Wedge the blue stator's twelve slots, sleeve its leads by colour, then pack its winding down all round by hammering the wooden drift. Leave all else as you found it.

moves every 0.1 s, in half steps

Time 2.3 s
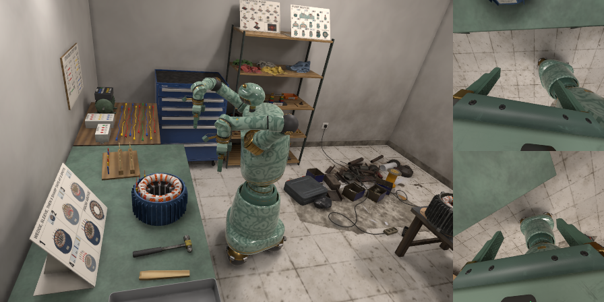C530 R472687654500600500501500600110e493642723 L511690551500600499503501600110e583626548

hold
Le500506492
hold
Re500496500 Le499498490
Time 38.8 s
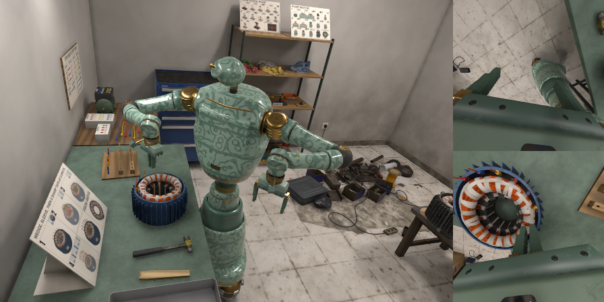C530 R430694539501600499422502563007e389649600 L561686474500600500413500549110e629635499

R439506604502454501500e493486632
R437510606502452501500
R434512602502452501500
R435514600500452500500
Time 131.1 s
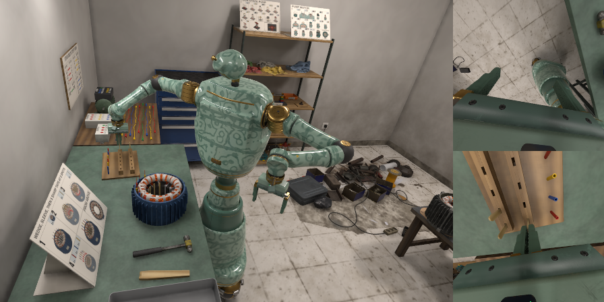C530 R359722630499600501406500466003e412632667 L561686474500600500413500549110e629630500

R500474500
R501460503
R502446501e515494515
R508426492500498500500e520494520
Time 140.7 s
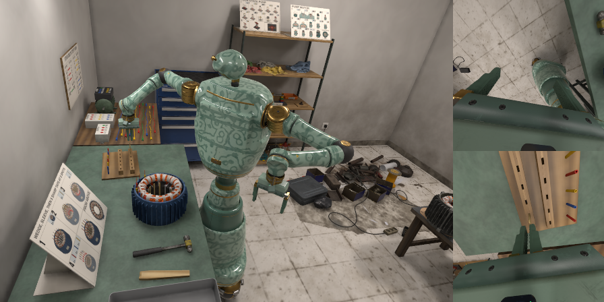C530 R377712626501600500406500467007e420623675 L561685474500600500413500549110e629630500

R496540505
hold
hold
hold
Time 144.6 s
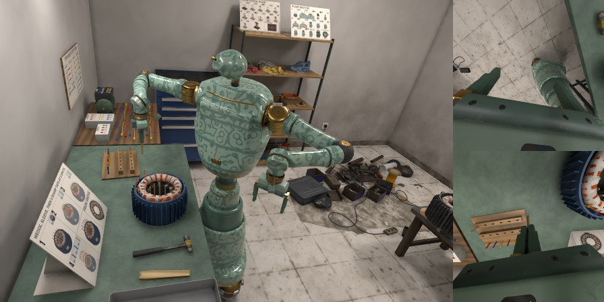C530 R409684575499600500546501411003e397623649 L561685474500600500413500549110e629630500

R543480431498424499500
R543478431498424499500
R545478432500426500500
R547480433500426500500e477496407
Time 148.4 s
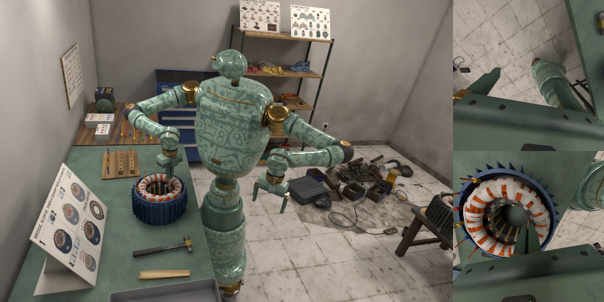C530 R453703529500600499571501570003e399646578 L561686474500600500413500549110e629630500

R500554500
R500562500
R499556502
R497534501
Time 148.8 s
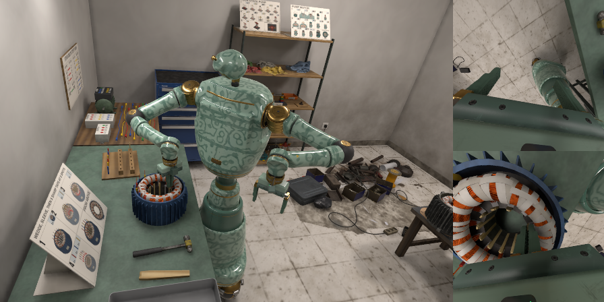C530 R454715529500600500571500570004e401653579 L561686474500600500413500549110e629630500

R497512501
hold
hold
R498500499500500500510
R498500499500500500505
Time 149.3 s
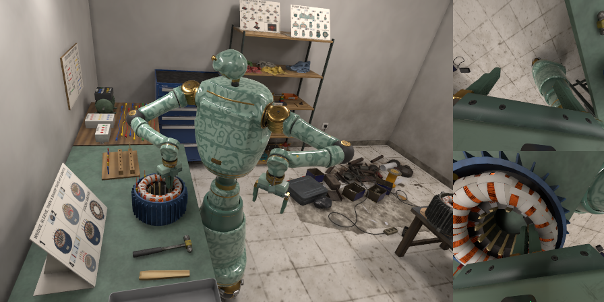C530 R453715528500600500571500570013e401654580 L561686474500600500413500549110e629630500

hold
hold
hold
hold
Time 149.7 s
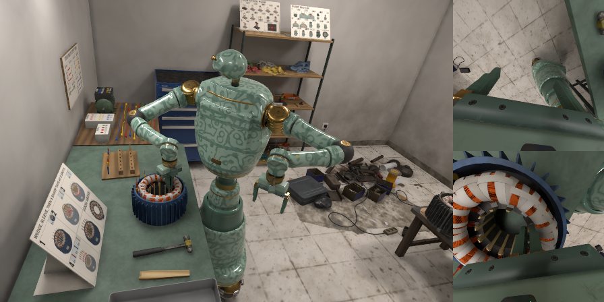C530 R453716529500600500571499570007e401654580 L561686474500600500413500549110e629630500

hold
hold
R498478499
R498454499
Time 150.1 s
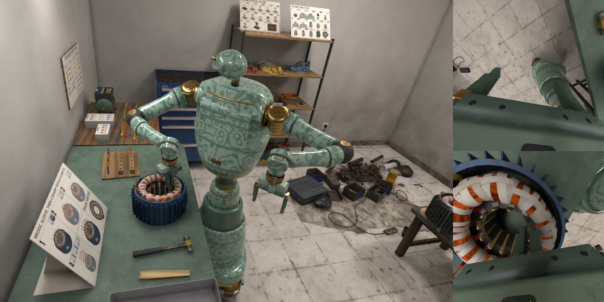C530 R453713528500600500571500570007e401653579 L561686474500600500413500549110e629630500

R496422498499502502500
R489406504500506500500
R469418521500516500500
R447444542500528500500
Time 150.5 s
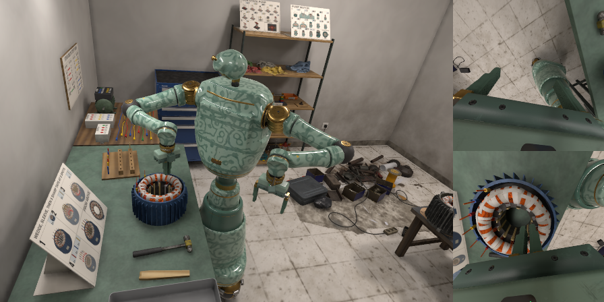C530 R448696531500600499577501564007e396641580 L561686474500600500413500549110e629630500

R431472559500548500500
R425492568503566499500
R429500567503574499500
R437502564502576501500
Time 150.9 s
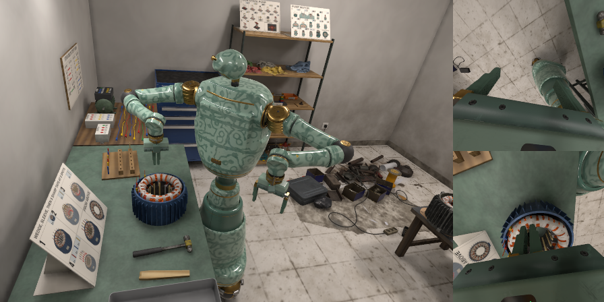C530 R433694545500600500598500521007e389635600 L561686474500600500413500549110e629630500

R442502564502576501500
R445504566500576500500
R449504567500576500500
R451504568502574501500
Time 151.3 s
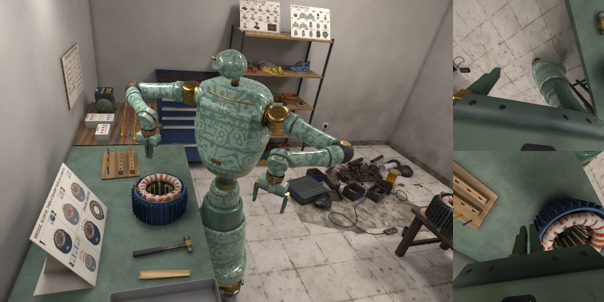C530 R421695559501600500594499465007e389631622 L561686474500600500413500549110e629630500

R453506569502574501500
R454506570502576501500
R456506570502576501500
R456506570500576500500
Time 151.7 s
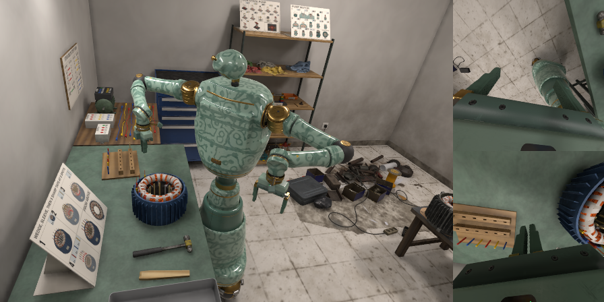C530 R411696574500600500560500420007e393626641 L561686474500600500413500549110e629630500

R458506571500576500500
R457506573502574501500
R456506570502574501500
R456508570500576500500e545474563
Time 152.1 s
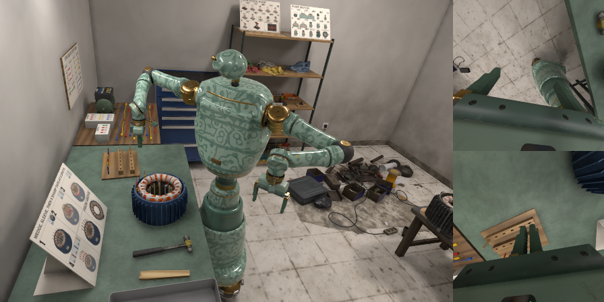C530 R402698589501600500507500400007e402619657 L561686474500600500413500549110e629630500

R456508570500576500500e545478557
R457506573502574501500e543480547
R457506573502574501500e543480542
R456506570500576500500e541482537
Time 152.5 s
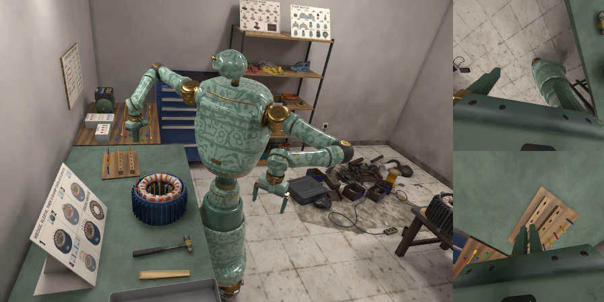C530 R392700605500600500453500412007e411615667 L561686474500600500413500549110e629630500

R456506572500576500500e536482529
R454508576502574501500e534484528
R448508584502572501500e530488522
R444512593500564500500e527490518
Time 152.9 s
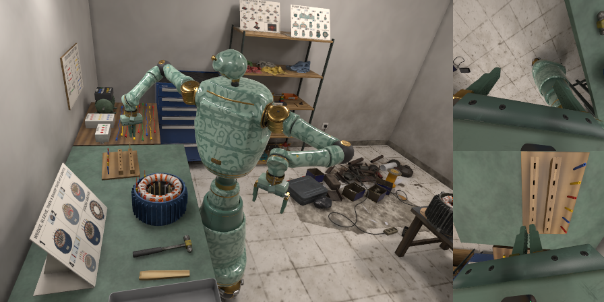C530 R381701622500600500414500450007e419612673 L561686474500600500413500549110e629630500

R448528589500546500500e515502511
R455548574502528501500e499514502
R472560545
R488560519
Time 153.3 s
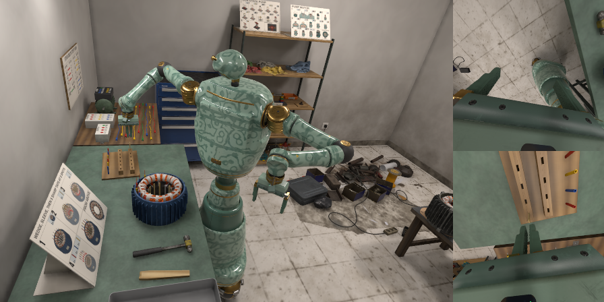C530 R374710635501600500406501466007e419614674 L561686474500600500413500549110e629630500

R498538504
R500512500499500502500
hold
hold
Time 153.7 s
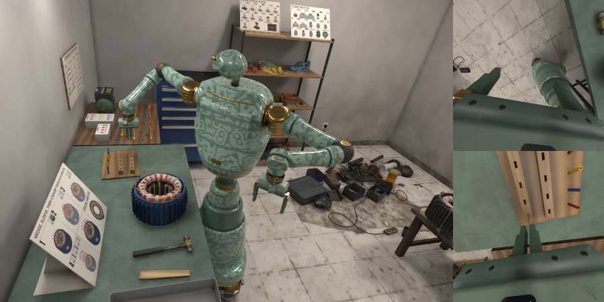C530 R373715636500600500406500466007e417615673 L561686474500600500413500549110e629630500

hold
R501512498500500500507
R501526498502500501500
R498532499
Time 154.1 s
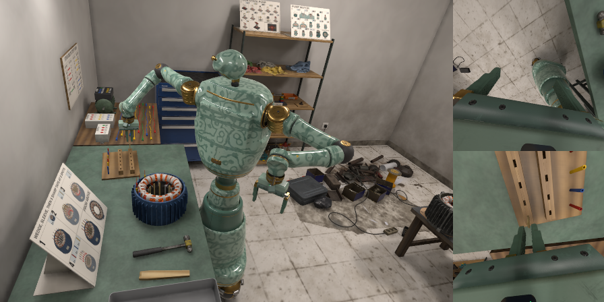C530 R373719635500600501406500466014e416616672 L561686474500600500413500549110e629630500

R500530500
R500516500
R500504500
hold
hold
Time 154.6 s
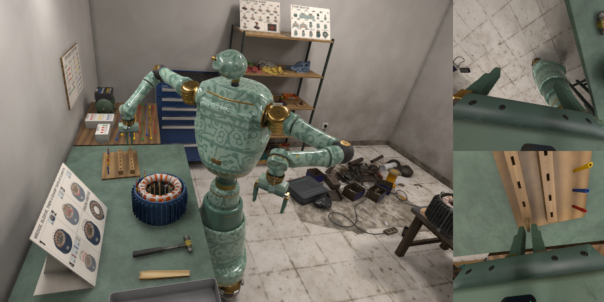C530 R373722635500600501406500466014e414617670 L561686474500600500413500549110e629630500

R500500500500500500486
hold
hold
hold
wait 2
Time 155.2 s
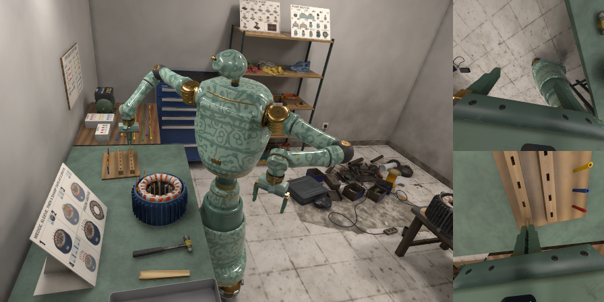C530 R373722635500600501406500466003e414617670 L561686474500600500413500549110e629630500

R500488500
R500474500e516496513
R502458501
R503446499
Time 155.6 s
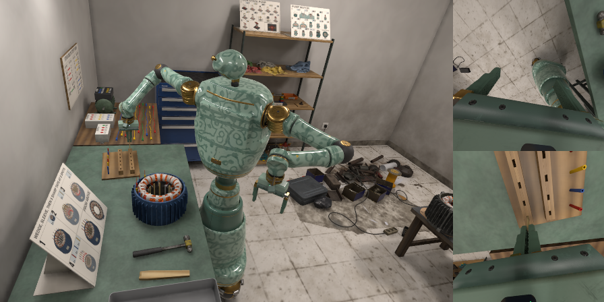C530 R373717635499600501406500466003e417616672 L561686474500600500413500549110e629630500

R508424491500496500500
R516410474500486500500e530472517
R534418447501466498500e519480511
R548438420499444497500e501490498
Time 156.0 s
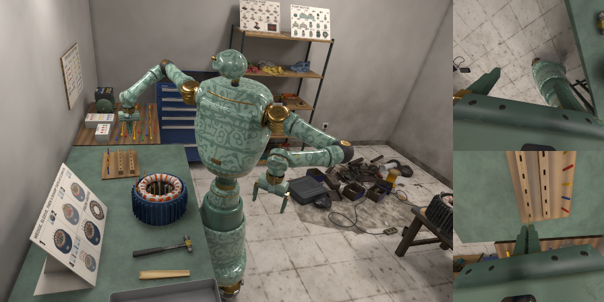C530 R377700629499600501411499455003e422611676 L561686474500600500413500549110e629630500

R550460415500430500500e487500490
R547474422500422500500e480508487
R544482430499420497500e473512482
R542484433499420497500e471514481
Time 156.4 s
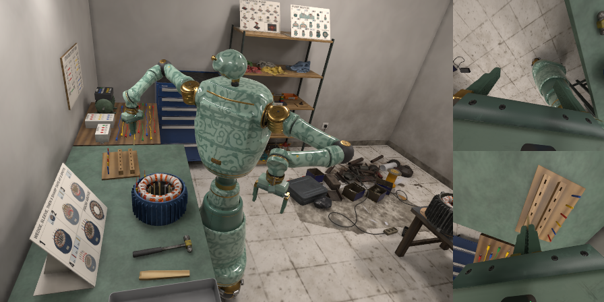C530 R387693613499600501448500415003e418611673 L561685474500600500413500549110e629630500

R541482435500420500500e470514478
R539482434500420500500e464516471
R539482434500420500500e462518468
R539482436498420499500e462518462
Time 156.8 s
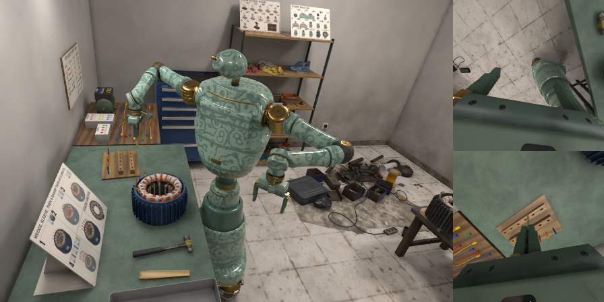C530 R396689598499600501505501400003e411615667 L561686474500600500413500549110e629629500

R540482437498422499500e461520459
R540482437501422498500
R539482436500420500500
R539484436500422500500
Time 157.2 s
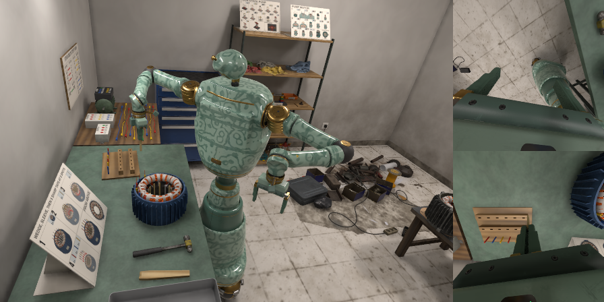C530 R404686585499600500561501421003e402619657 L561686474500600500413500549110e629630500

R541482435500422500500
R540482437500422500500
R539482436498422499500
R539482434499420497500
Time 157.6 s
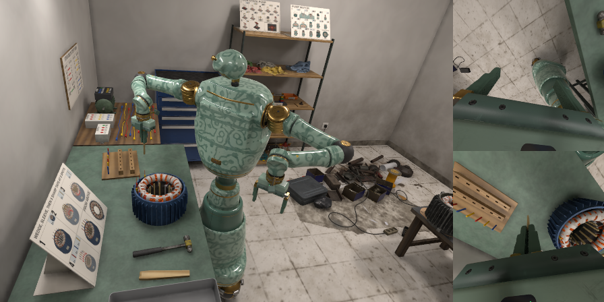C530 R413682571499600500595501468003e393624641 L561686474500600500413500549110e629630500

R539482434500420500500
R540484437500422500500e478514410
R542484438500422500500
R544486438500422500500
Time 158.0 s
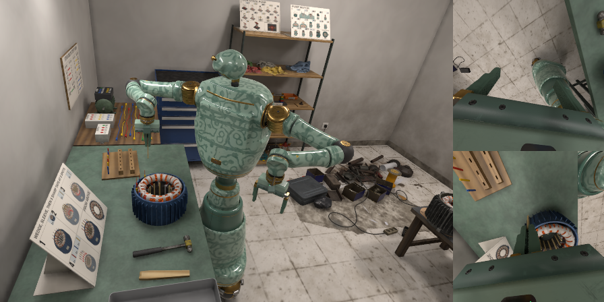C530 R422678557499600500596501527003e388628621 L561686474500600500413500549110e629630500

R548488440498420499500
R551490442498420499500
R557492440498422499500
R564498438500424500500
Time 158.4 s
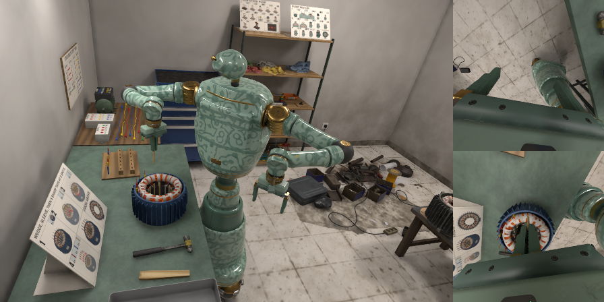C530 R433676543500600500565500576003e389631601 L561686474500600500413500549110e629630500

R573514438500432500500
R573532442498444499500
R551562463498466499500
R523584486498484499500
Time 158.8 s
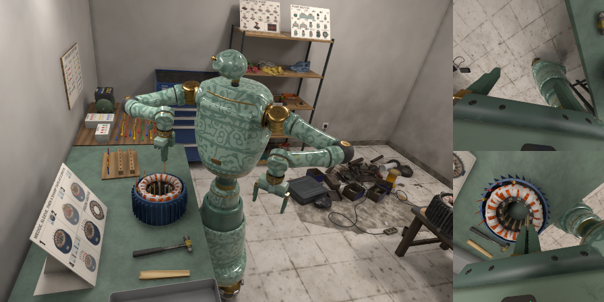C530 R447683532500600500529500596003e395640582 L561686474500600500413500549110e629630500

R506576501
R500552504
R498536504
R501528503
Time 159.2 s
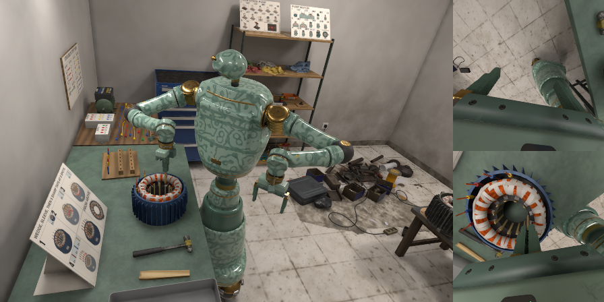C530 R448696532500600499526501596003e397650584 L561686474500600500413500549110e629630500

R501516503
hold
hold
hold
hold
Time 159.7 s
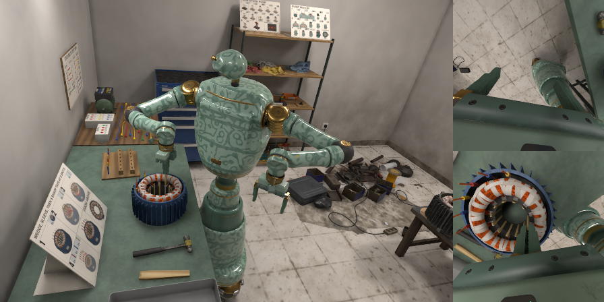C530 R448698532500600499527501596003e398651585 L561686474500600500413500549110e629630500

R497502501
R496504500
R497504501
R499504502
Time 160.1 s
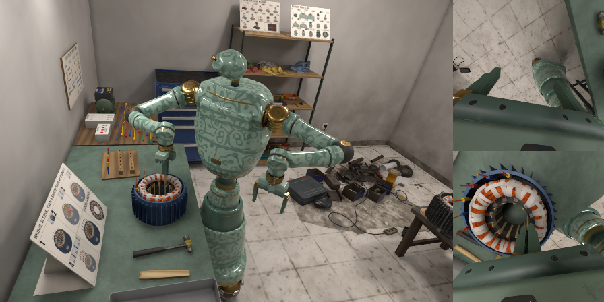C530 R448699532500600499527501596003e398652585 L561686474500600500413500549110e629630500

R501506503
R500508500
R500512500
R501514503
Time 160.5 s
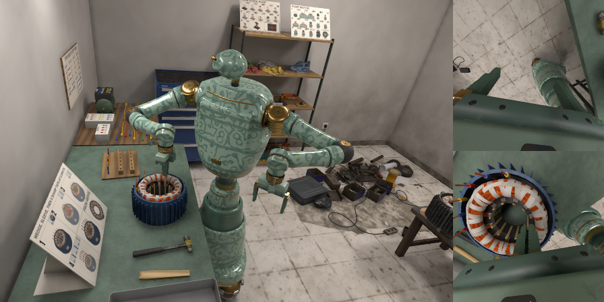C530 R448701532500600499527501596003e398653586 L561686474500600500413500549110e629630500

hold
R500504500
R500500500
hold
hold
